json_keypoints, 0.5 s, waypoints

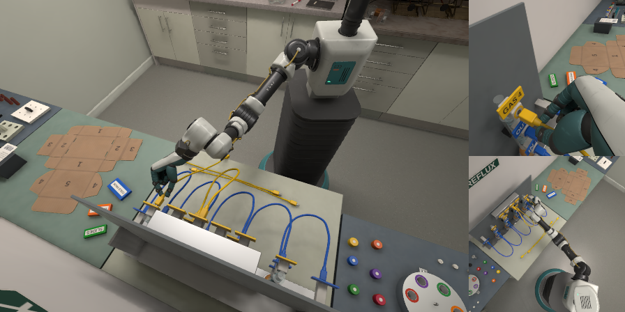R 593 -635 1089, 66 -9 -74, -13 -99 0, 0, tips 15 36 124, 16 55 125, 6 44 73, -10 40 65, -21 39 59. Base. Camera 863 -385 1679, -57 -5 -82, -4 100 -4
{"arm": {"points": [513.2, -624.5, 1178.1, 594.1, -625.1, 1089.0, 591.5, -645.0, 1089.0], "thumb": [14.8, 36.5, 124.0], "index": [16.1, 55.4, 125.4], "middle": [6.3, 43.6, 73.4], "ring": [-9.9, 40.3, 65.1], "little": [-21.5, 39.2, 58.9]}, "base": [0.0, 0.0, 0.000]}

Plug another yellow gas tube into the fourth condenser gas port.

{"arm": {"points": [527.7, -623.0, 1181.9, 608.7, -623.5, 1092.8, 606.1, -643.5, 1092.8], "thumb": [16.1, 48.6, 120.4], "index": [18.1, 43.2, 120.9], "middle": [6.3, 43.6, 68.0], "ring": [-9.8, 40.2, 59.2], "little": [-20.2, 40.3, 54.7]}, "base": [-0.2, 0.0, -0.001]}
